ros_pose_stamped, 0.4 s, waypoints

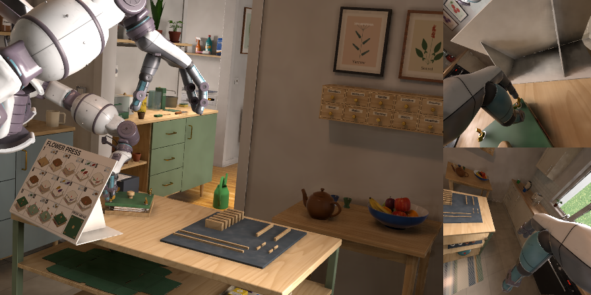R 393 -514 532, 1 -1 -100, 100 0 1, 119, tips 21 -14 152, 30 130 154, 6 130 155. L 413 349 72, 0 0 -100, 48 88 0, 20, tips 21 -30 154, 22 -87 155, 8 -54 93. Base. Camera 69 -1783 687, 34 92 -18, 94 -33 8
right_pose: {position: {x: 0.3927, y: -0.5140, z: 0.5323}, orientation: {x: 0.707, y: 0.707, z: 0.000, w: 0.007}}
right_gripper: {position: 0.1190}
right_thumb: {thumb_x: 0.0213, thumb_y: -0.0136, thumb_z: 0.1519}
right_index: {index_x: 0.0299, index_y: 0.1296, index_z: 0.1536}
right_middle: {middle_x: 0.0058, middle_y: 0.1303, middle_z: 0.1545}
left_pose: {position: {x: 0.4131, y: 0.3492, z: 0.0725}, orientation: {x: -0.248, y: -0.969, z: 0.000, w: 0.001}}
left_gripper: {position: 0.0202}
left_thumb: {thumb_x: 0.0213, thumb_y: -0.0298, thumb_z: 0.1535}
left_index: {index_x: 0.0222, index_y: -0.0867, index_z: 0.1551}
left_middle: {middle_x: 0.0081, middle_y: -0.0542, middle_z: 0.0932}
base: {forward: 0.0000, left: 0.0000, turn_left: 0.000}

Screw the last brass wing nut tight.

right_pose: {position: {x: 0.3926, y: -0.5141, z: 0.5323}, orientation: {x: 0.707, y: 0.707, z: 0.000, w: 0.007}}
right_thumb: {thumb_x: 0.0212, thumb_y: -0.0135, thumb_z: 0.1519}
right_index: {index_x: 0.0300, index_y: 0.1295, index_z: 0.1536}
right_middle: {middle_x: 0.0057, middle_y: 0.1302, middle_z: 0.1545}
left_pose: {position: {x: 0.4138, y: 0.3442, z: 0.0705}, orientation: {x: -0.248, y: -0.969, z: 0.000, w: 0.000}}
left_gripper: {position: 0.0200}
left_thumb: {thumb_x: 0.0216, thumb_y: -0.0302, thumb_z: 0.1534}
left_index: {index_x: 0.0220, index_y: -0.0860, index_z: 0.1550}
left_middle: {middle_x: 0.0080, middle_y: -0.0542, middle_z: 0.0934}
base: {forward: 0.0000, left: 0.0001, turn_left: 0.000}
